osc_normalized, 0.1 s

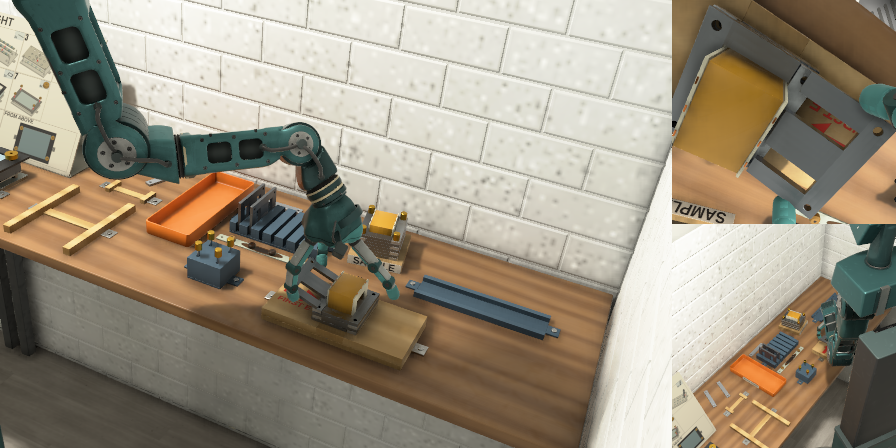R 443 -196 71, 0 -1 -100, -51 86 0, 144, tips 0 -116 131, 55 32 153, -53 30 153. Base. Camera -199 -975 794, 55 66 -52, 80 -59 9

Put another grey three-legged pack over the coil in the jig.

[0.007, -0.005, -0.023, 0.000, 0.000, 0.000, -0.75, 0.000, 0.000, 0.000, 0.000, 0.000, 0.000, 0.000, 0.000, 0.000, 0.000, 0.000, 0.000]
